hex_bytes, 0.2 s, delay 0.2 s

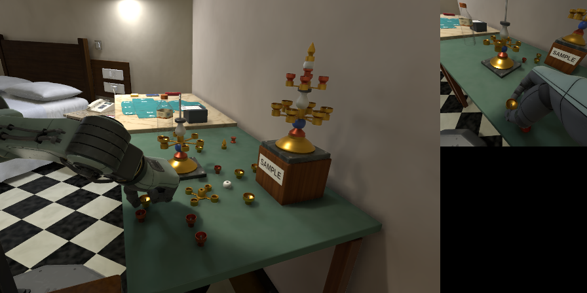R -160 340 503, -30 91 30, 72 0 70, 13, tips 20 35 148, 21 80 149, 8 52 87, -13 49 77. Base. Camera 366, 2 37 93, 100 -5 0

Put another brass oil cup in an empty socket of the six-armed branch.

8D19346F57BC80487BFFF80380F7FC8008008008018017E08008077E8800800800
